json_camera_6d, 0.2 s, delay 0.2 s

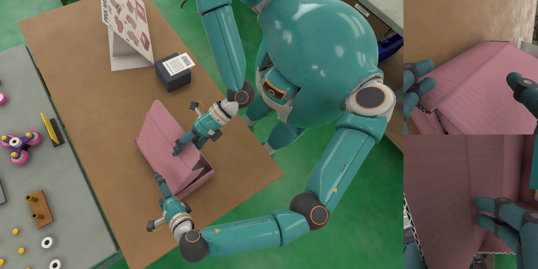R -64 49 695, -69 64 33, 45 3 89, 8, tips 0 -11 145, 12 13 143, -12 14 144. L -126 171 763, -46 -38 80, -14 -86 -49, 82, tips 0 50 145, 12 -49 146, -12 -49 147. Base. Camera 1678, 5 -41 -91
{"right": {"position": [-0.064, 0.049, 0.695], "rotation": [-0.561, -0.766, 0.313, 0.455, 0.030, 0.890], "gripper": 0.008, "thumb": [0.000, -0.011, 0.145], "index": [0.012, 0.013, 0.143], "middle": [-0.012, 0.014, 0.144]}, "left": {"position": [-0.126, 0.171, 0.763], "rotation": [-0.878, 0.338, -0.339, -0.141, -0.859, -0.493], "gripper": 0.082, "thumb": [0.000, 0.050, 0.145], "index": [0.012, -0.049, 0.146], "middle": [-0.012, -0.049, 0.147]}, "base": [0.000, 0.000, 0.000]}

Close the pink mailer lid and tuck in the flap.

{"right": {"position": [-0.064, 0.056, 0.714], "rotation": [-0.558, -0.771, 0.308, 0.481, 0.003, 0.877], "gripper": 0.037, "thumb": [0.000, -0.032, 0.144], "index": [0.012, 0.023, 0.146], "middle": [-0.012, 0.023, 0.146]}, "left": {"position": [-0.126, 0.170, 0.763], "rotation": [-0.890, 0.300, -0.344, -0.105, -0.869, -0.484], "gripper": 0.082, "thumb": [0.000, 0.050, 0.145], "index": [0.012, -0.049, 0.146], "middle": [-0.012, -0.048, 0.147]}, "base": [0.000, 0.000, 0.000]}
